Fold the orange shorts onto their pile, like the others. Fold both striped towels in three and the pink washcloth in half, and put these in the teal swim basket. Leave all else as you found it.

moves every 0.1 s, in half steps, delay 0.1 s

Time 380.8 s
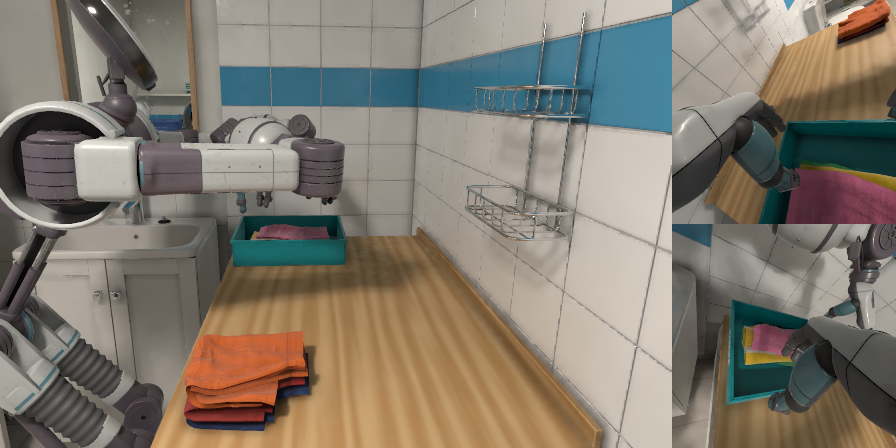C515 R434581617500600501547499588078t521509653i530607655m505608655e491534499 L485582648500600500436500577080t521492653i530392655m506392654e362543687

R552486404498508500500 L524484419498490500500e534506496
R552490406498508500500 L524488421498490500500
R552490408498506500500 L524490421500490500500
R550494412498506500500 L521492423500492500500
R550494416498506500500 L521492427500492500500
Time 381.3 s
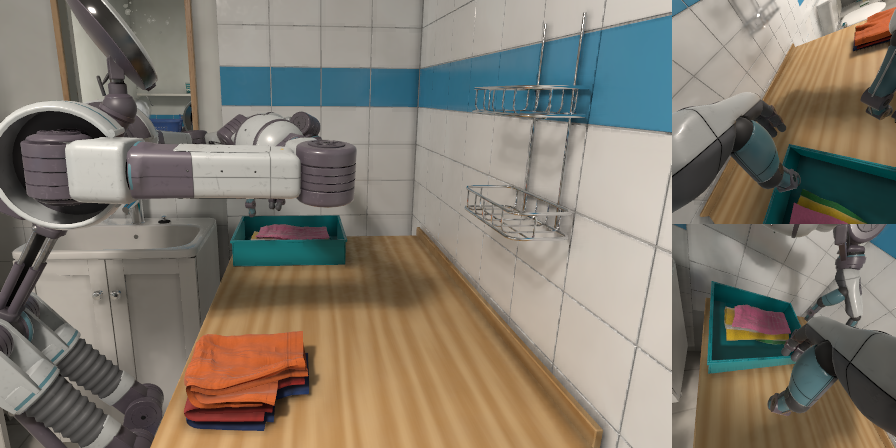C515 R447578593500600500553499585079t521508653i530608655m505608655e496533472 L491578628500600500429500571080t521492653i530392655m506392654e372544686

R545496424498506502500 L521494433500492500500
R543496432500506502500 L519498439500494500500
R537498444500506500500 L514500447500494498500
R530500453 L512500456
R517500473498502500500 L507498474498498500500
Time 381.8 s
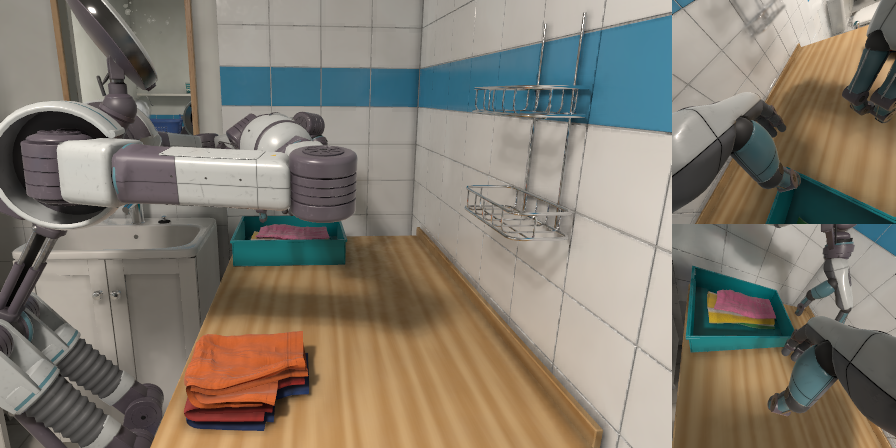C515 R458577574500600501557499582079t521508653i530608655m505608655e495533448 L495577611500600500425499566080t521492653i530392655m506392654e382547683

hold
hold
hold
hold
hold
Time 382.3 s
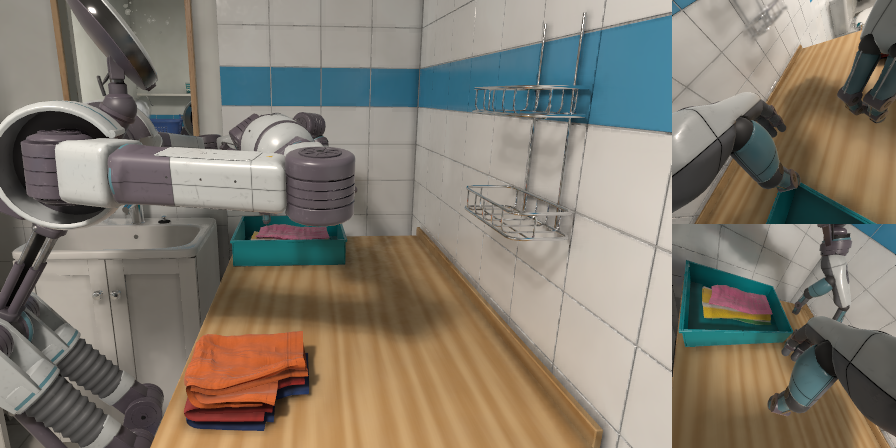C515 R460577571500600500558500582079t521508653i530608655m505608655e494533444 L496577608500600500425500566080t521492653i530392655m506392654e384548683

hold
hold
hold
hold
hold
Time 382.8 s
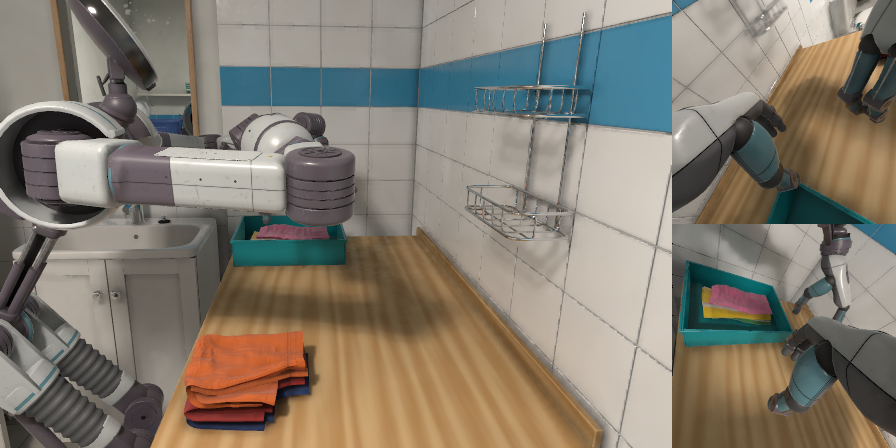C515 R460577571500600500558500582079t521508653i530608655m505608655e494533444 L496577608500600500425500566080t521492653i530392655m506392654e384548683

hold
hold
hold
hold
hold
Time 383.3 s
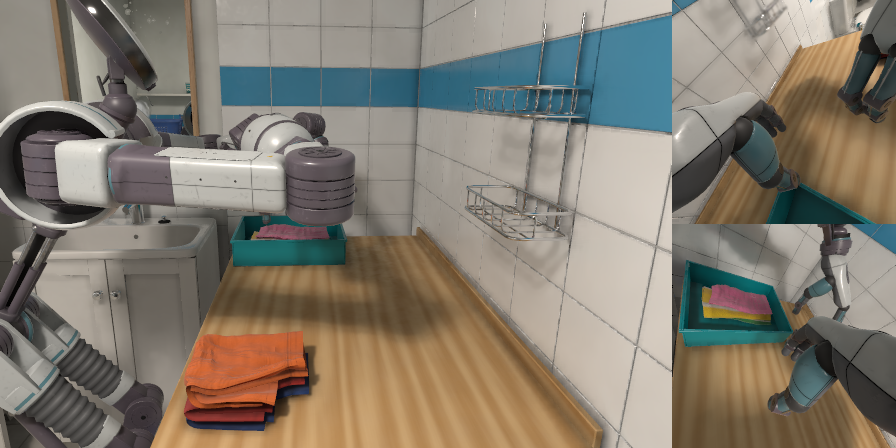C515 R460577571500600500558500582079t521508653i530608655m505608655e494533444 L496577608500600500425500566080t521492653i530392655m506392654e384548683

done
